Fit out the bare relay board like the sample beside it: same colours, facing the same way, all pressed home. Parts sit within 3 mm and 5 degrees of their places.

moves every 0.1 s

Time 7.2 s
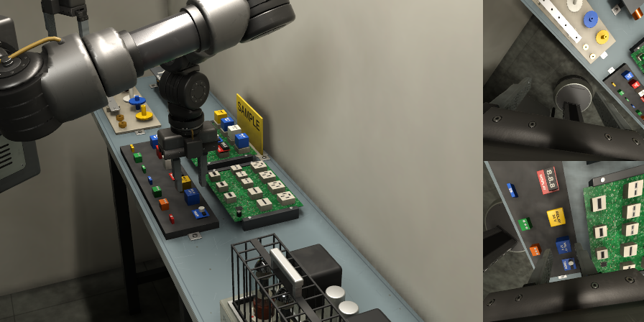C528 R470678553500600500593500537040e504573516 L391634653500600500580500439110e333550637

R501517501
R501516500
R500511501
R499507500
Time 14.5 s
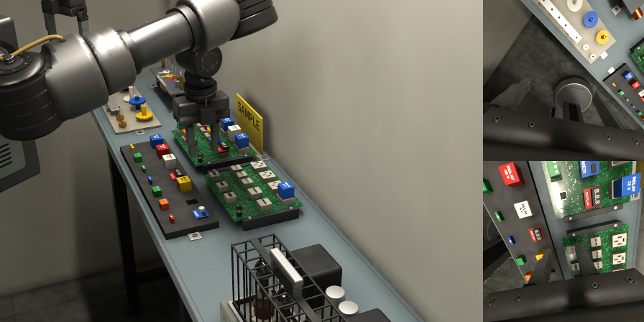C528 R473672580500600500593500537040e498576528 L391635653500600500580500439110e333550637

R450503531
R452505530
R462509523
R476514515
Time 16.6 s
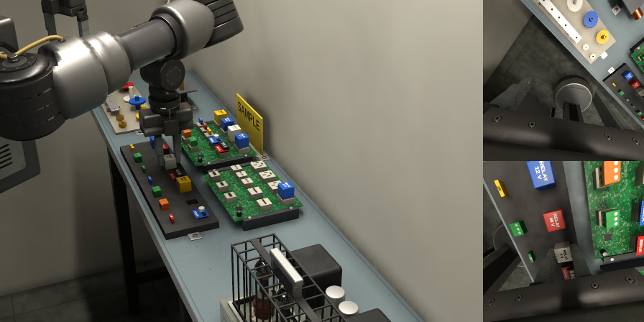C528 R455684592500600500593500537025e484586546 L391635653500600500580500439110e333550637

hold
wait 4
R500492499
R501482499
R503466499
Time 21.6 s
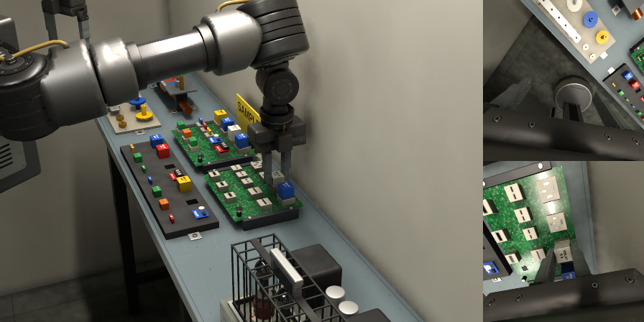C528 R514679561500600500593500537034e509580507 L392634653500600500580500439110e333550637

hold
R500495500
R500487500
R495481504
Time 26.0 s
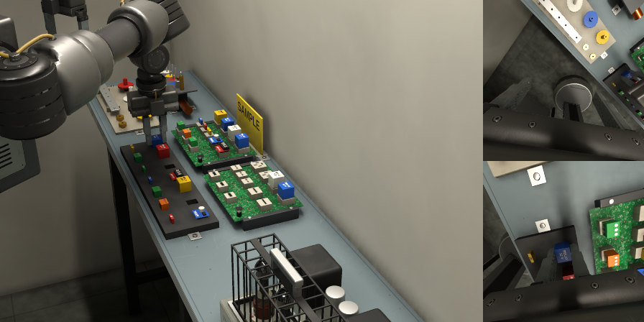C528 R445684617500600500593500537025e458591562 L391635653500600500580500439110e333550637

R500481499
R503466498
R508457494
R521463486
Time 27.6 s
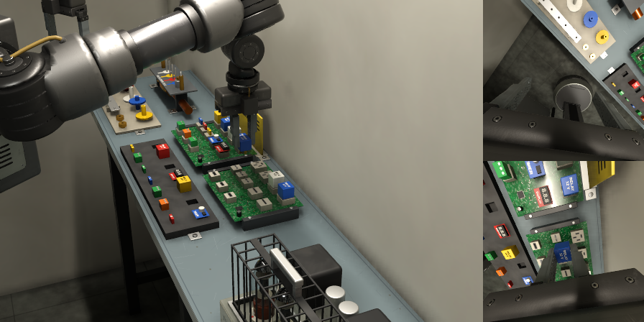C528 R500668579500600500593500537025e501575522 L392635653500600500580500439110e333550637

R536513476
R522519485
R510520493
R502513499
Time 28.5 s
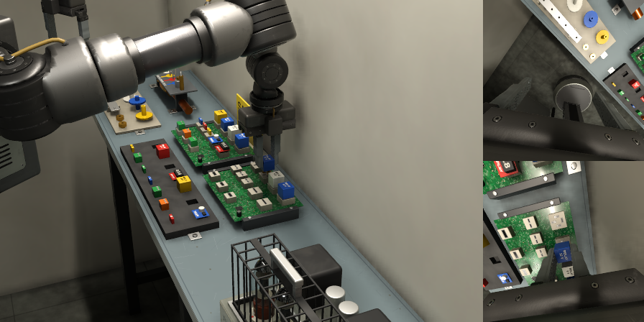C528 R510675572500600500593500537025e505579517 L391635653500600500580500439110e333550637

R500503500
R500504500
R499505500
R500507500
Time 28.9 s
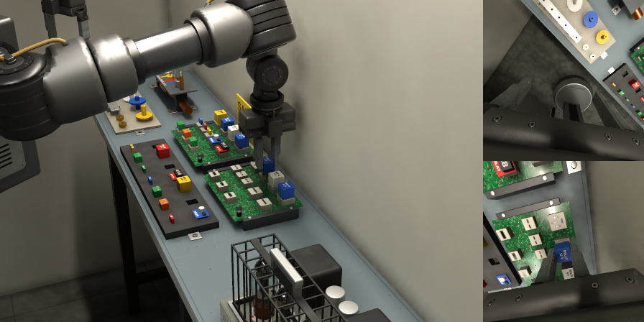C528 R510677572500600500593500537025e505580517 L391635653500600500580500439110e333550637

R500509499
R500512499
R499515500
R499518500
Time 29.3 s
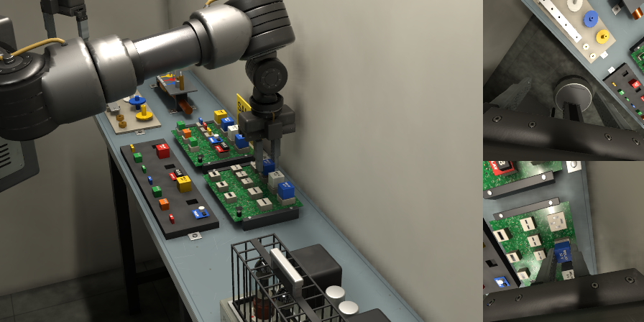C528 R510678572501600500593499537025e505581518 L391634653500600500580500439110e333550637

R499521500
R500521499
hold
R499511499
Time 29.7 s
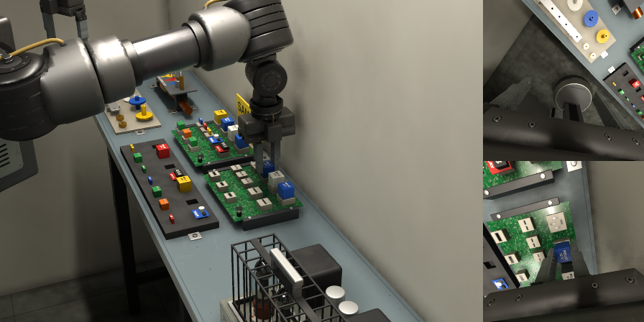C528 R510679572501600500593499536025e505582518 L391634652500600500580500439110e333550637

R499506499e500497499
R499501500e500496499
R499498500e500496499
hold
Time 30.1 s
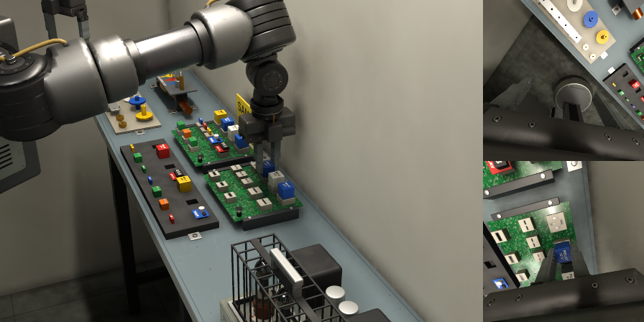C528 R510679572500600500593500537025e505581518 L392635653500600500580500439110e333550637

hold
hold
R499498500500500500510
hold
hold
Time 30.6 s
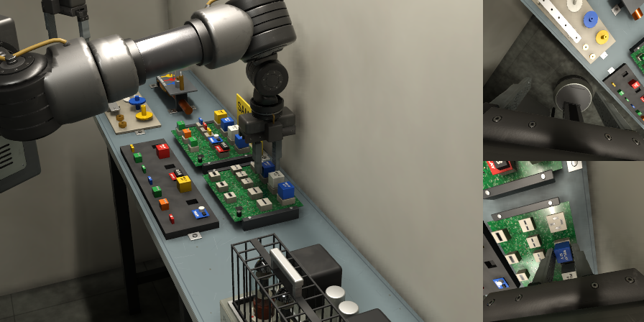C528 R510679572500600500593500537035e505581518 L392634653500600500580500439110e333550637

hold
R500495499
R500486499
R493480499
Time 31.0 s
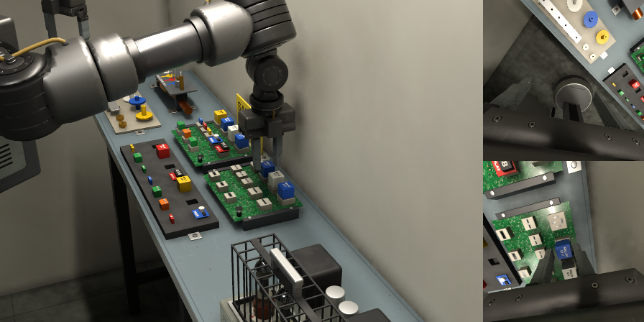C528 R510675572500600500593500537035e505580517 L392635653500600500580500439110e333550637

R479479497
R462485494500500500505
R449493491
R441500490
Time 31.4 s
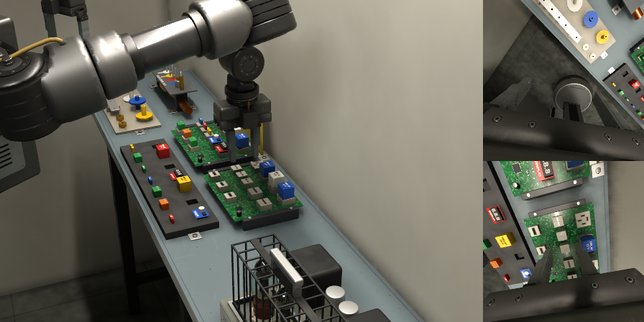C528 R495670570501600500593499537040e505575516 L391635653500600500580500439110e333550637

R438503490
R437505491
R439506491e489501520
R450510492
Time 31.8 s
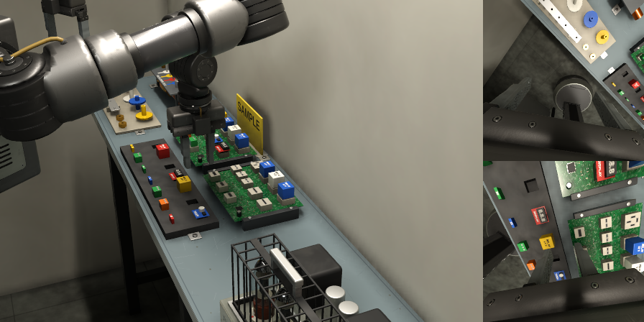C528 R471672567501600500593499537040e502576521 L391635653500600500580500439110e333550637

R468515495
R485515497
R496510499
hold
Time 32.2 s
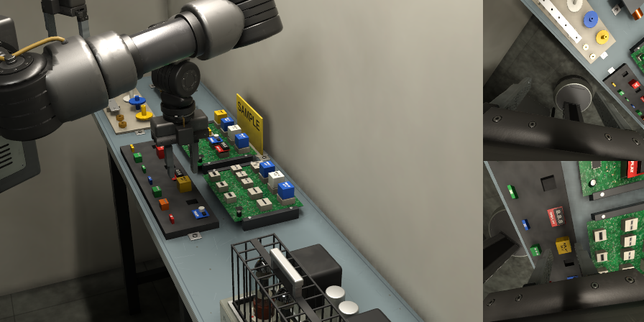C528 R465677566500600500593500537040e500579526 L392635653500600500580500439110e333550637

hold
hold
R500506500
R501512500
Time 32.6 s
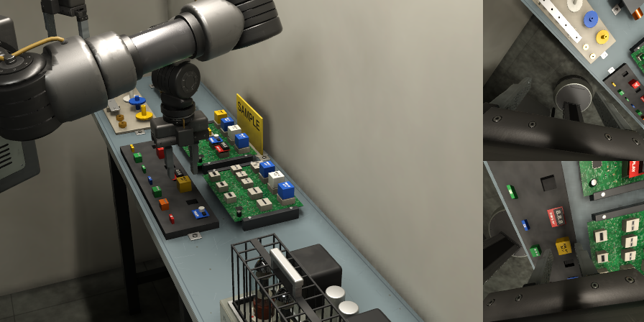C528 R465678566500600500593500537040e500580526 L391635653500600500580500439110e333550637

R501516500
R500515500
R499511499
R500507500
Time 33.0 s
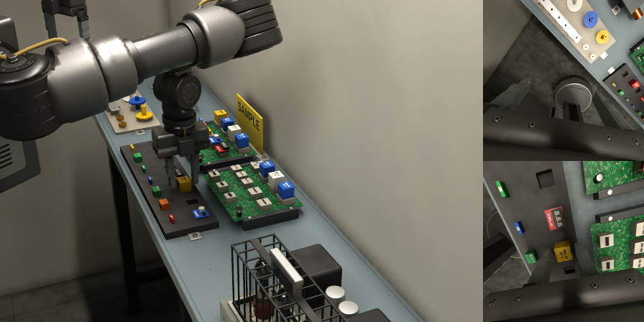C528 R465683566500600500593500537040e500584527 L391635653500600500580500439110e333550637

R500503500
hold
hold
R500499500500500500460
hold
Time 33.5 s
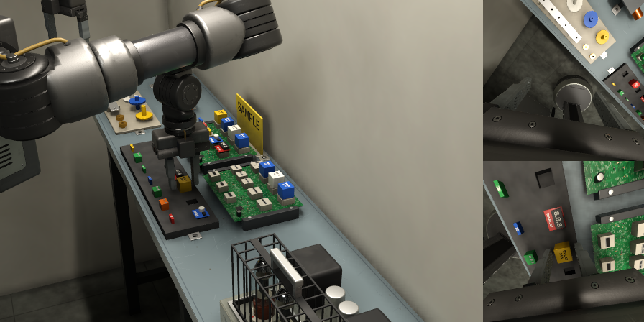C528 R465684566500600500593500537040e500585527 L391635653500600500580500439110e333550637

R500500500
hold
hold
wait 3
R500492500
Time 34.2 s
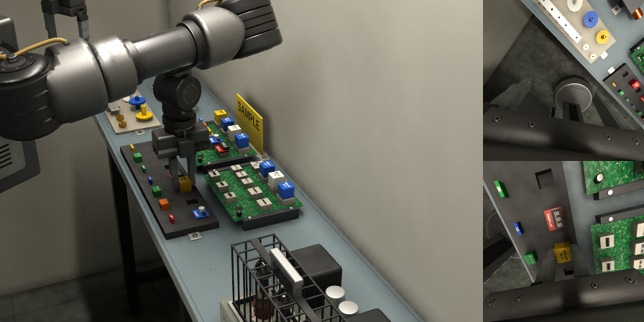C528 R465684566500600500593500537025e500585527 L391635653500600500580500439110e333550637

R500482500
R503466501
R508457503
R522463510
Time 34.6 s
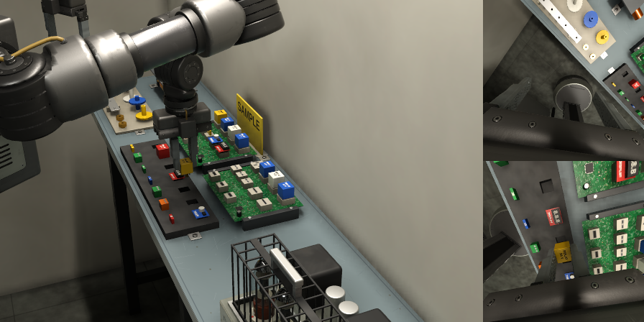C528 R467671567500600500593500537025e501577524 L391635653500600500580500439110e333550637

R537477517e503484490
R550490523e502493494
R555497525e501496497
R555501525
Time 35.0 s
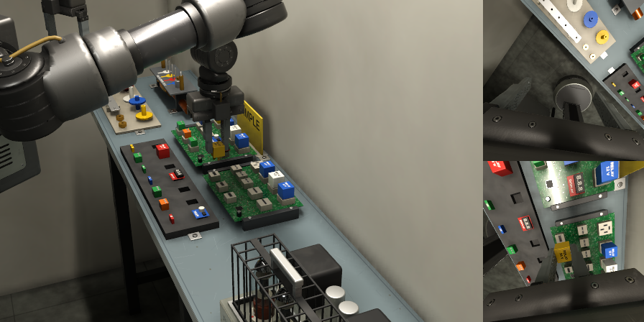C528 R486667575499600500593501537025e501573521 L392635653500600500580500439110e333550637

R554501525
R549506522
R540513518
R525520511
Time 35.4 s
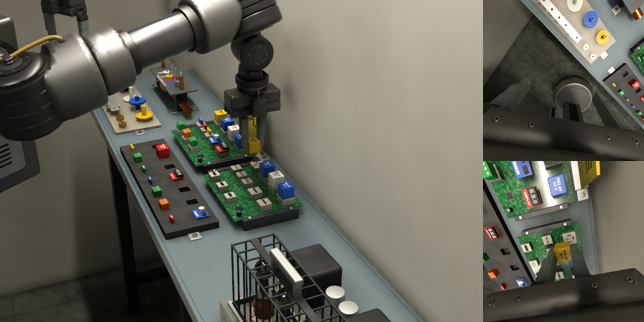C528 R504670583500600500593500537025e499576526 L391635653500600500580500439110e333550637

R512521506
R502515501
hold
hold
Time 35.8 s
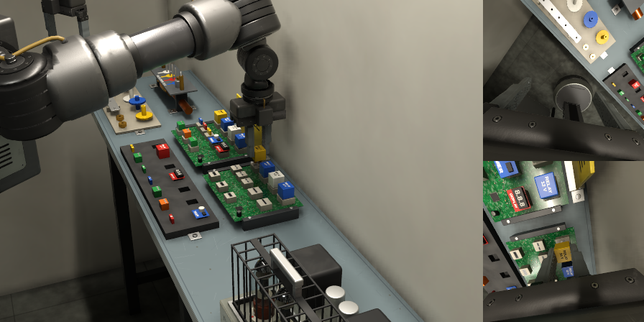C528 R505675584500600500593500537025e499580528 L391635653500600500580500439110e333550637

hold
hold
R500501499
R500503499
R500504499
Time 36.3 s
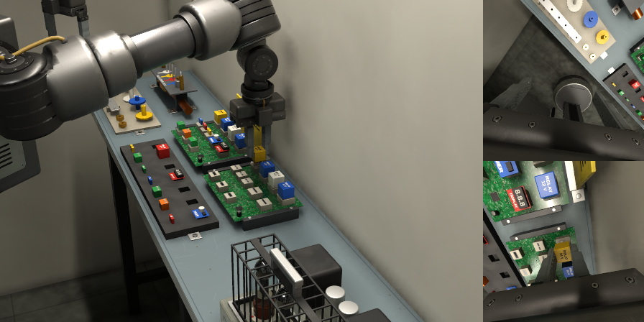C528 R505676583500600500593500537025e499580527 L391635653500600500580500439110e333550637

R500505500
R500507500
R500509500
R500513499
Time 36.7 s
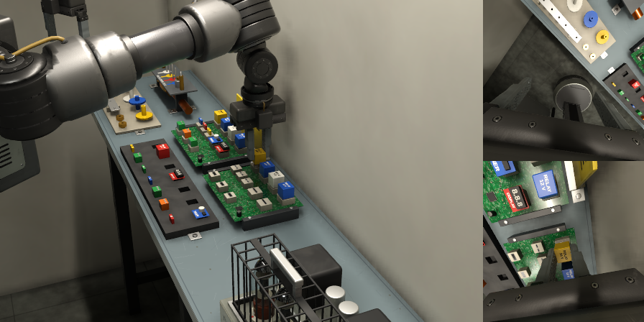C528 R505677584501600500593499537025e499581528 L391634653500600500580500439110e333550637

R499516499
R499518499
R499521499
R500522499
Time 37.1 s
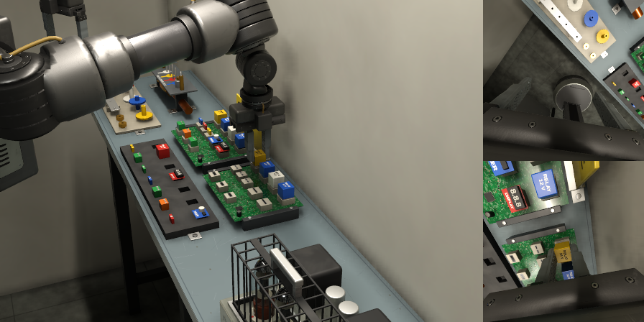C528 R505678584502600501593498536025e499582528 L391634652500600500580500439110e333550637

R500521499
R500514499
R499506499
R499502499
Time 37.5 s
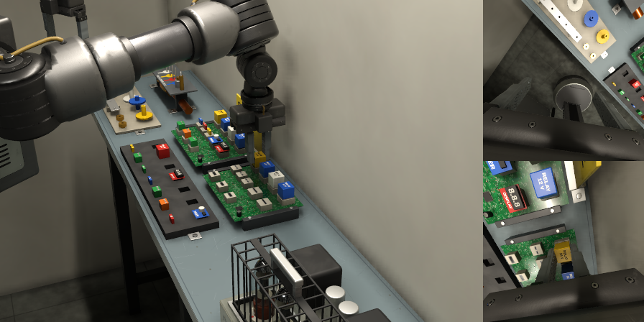C528 R506679584501600501593499536025e499583528 L391635653500600500580500439110e333550637

R499498499
hold
hold
hold
R499498499500500501510
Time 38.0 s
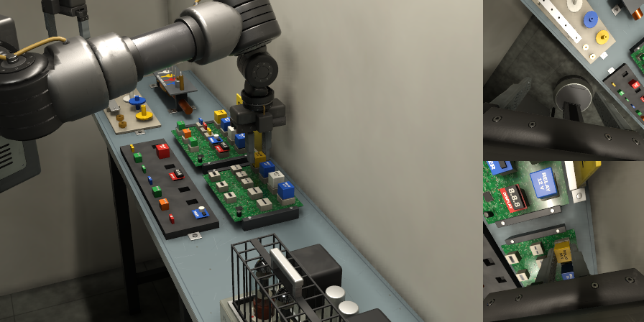C528 R506679584500600500593500537025e499583528 L392635653500600500580500439110e333550637

hold
hold
hold
R500495500
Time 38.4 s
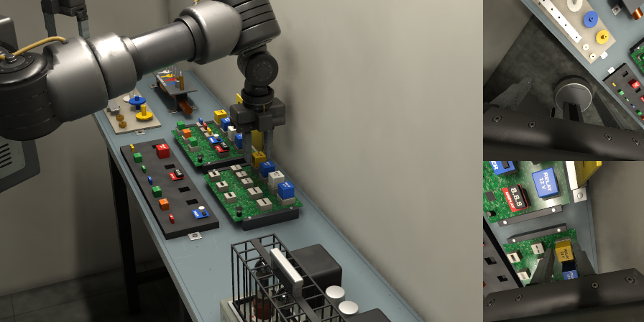C528 R505678583500600500593500537035e499582528 L391634653500600500580500439110e333550637

R501489500
R496483500
R486479498
R472483496500500500507
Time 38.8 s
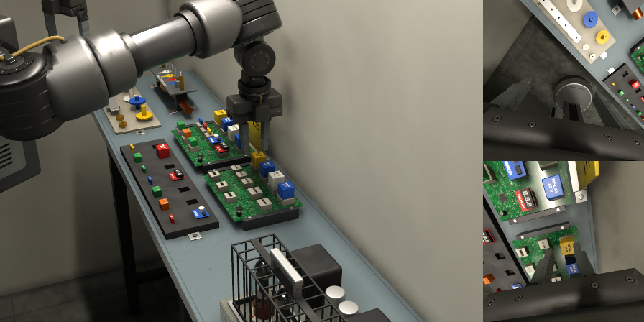C528 R502672583500600500593500536035e499579527 L392635653500600500580500439110e333550637

R458492494
R449501494
R444504494
R444505494e491499512
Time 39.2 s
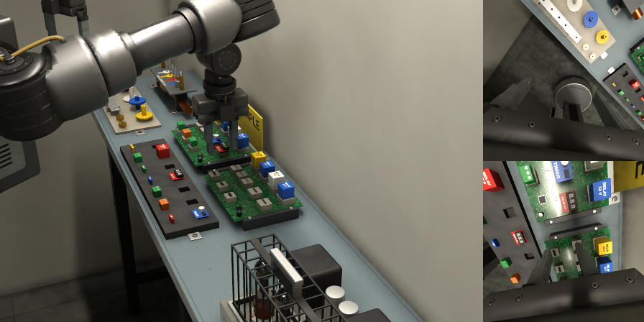C528 R483672581500600500593500536042e499577527 L392635653500600500580500439110e333550637

R444504493
R447507493
R452512494
R465517495
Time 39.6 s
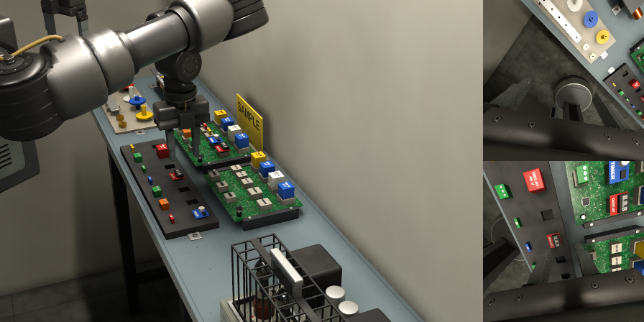C528 R463675579500600500593500536042e495578533 L391634653500600500580500439110e333550637

R480519498
R493516499
R499509500500500500500
hold
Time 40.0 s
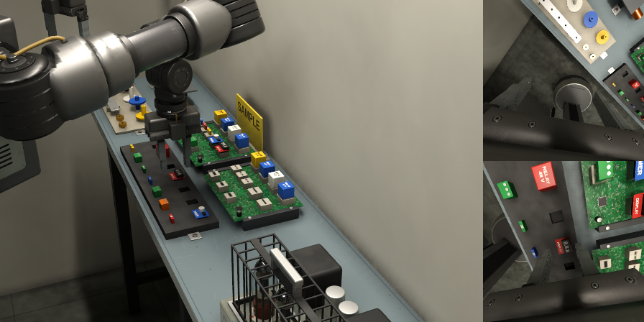C528 R460680579500600500593500536042e493583536 L392635653500600500580500439110e333550637

hold
hold
R500505500
R500510500
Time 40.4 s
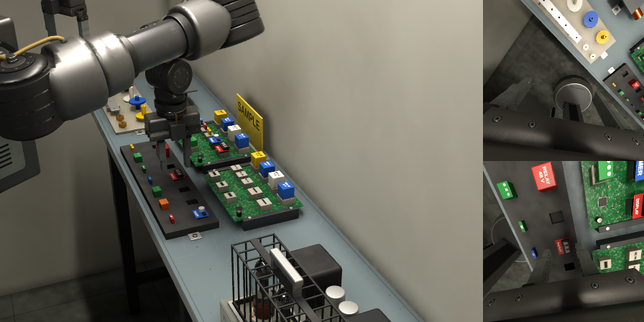C528 R460681579500600500593500536042e493583536 L391635653500600500580500439110e333550637

R500513499
R501512500
R500509500
R500506500
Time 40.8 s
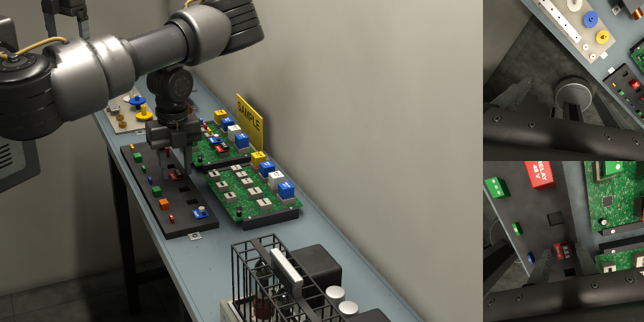C528 R460685579500600500593500536042e493586537 L391635653500600500580500439110e333550637

hold
hold
hold
R500500500500500500460
R500500500500500500460
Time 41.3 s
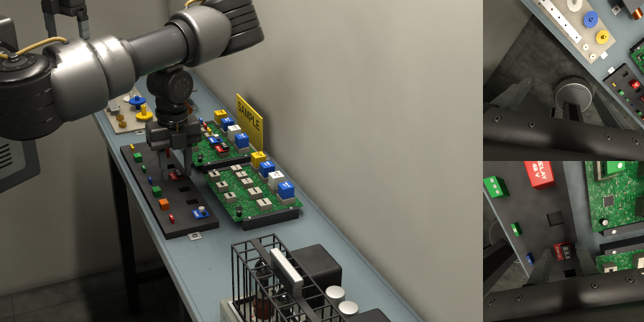C528 R460686579500600500593500536038e493587537 L391635653500600500580500439110e333550637

R500500500500500500460
R500500500500500500470
hold
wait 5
R499492500
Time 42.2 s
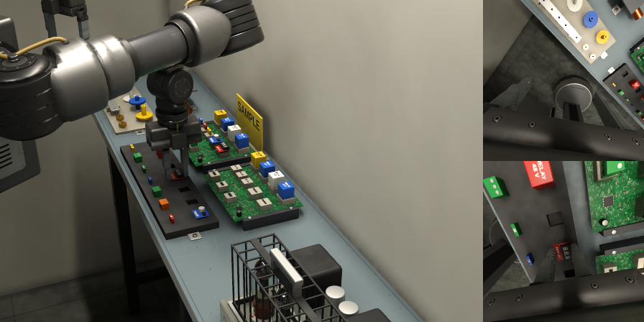C528 R460686579500600500593500536027e493587537 L391635653500600500580500439110e333550637

R500482499
R506470496
R514464490
R527471481
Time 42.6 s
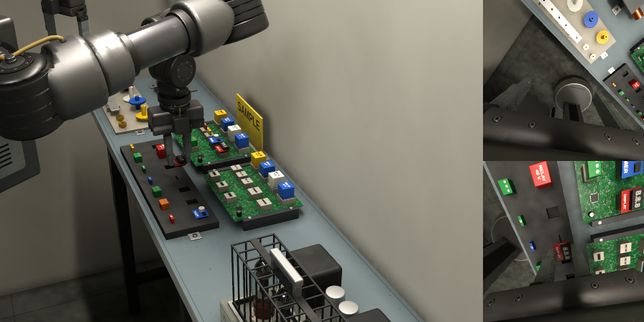C528 R463674577500600501593500537027e495580533 L391635653500600500580500439110e333550637

R539484472
R548496466e527493457
R550499465
R549500465
